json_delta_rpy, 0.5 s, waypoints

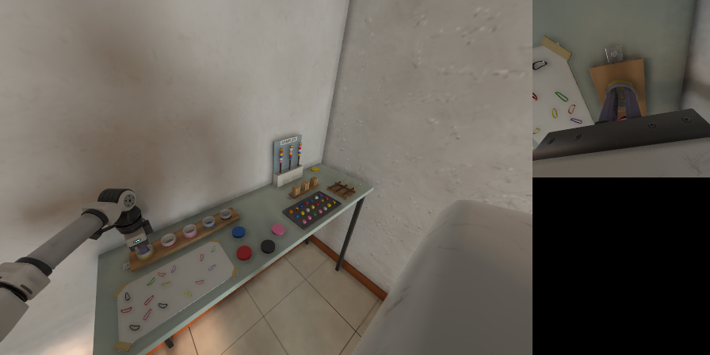R 809 23 21, 0 0 -100, 100 4 0, 13. Base. Camera 241 -56 551, 67 -54 -51, -62 -78 0

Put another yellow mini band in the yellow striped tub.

{"arm": {"position": {"x": 0.0, "y": 0.0, "z": 16.0}, "rotation": {"roll": -0.1, "pitch": -0.3, "yaw": -0.2}, "grip": 0.10}, "base": {"forward": 0.2, "left": -0.3, "turn_left": 0.0}}
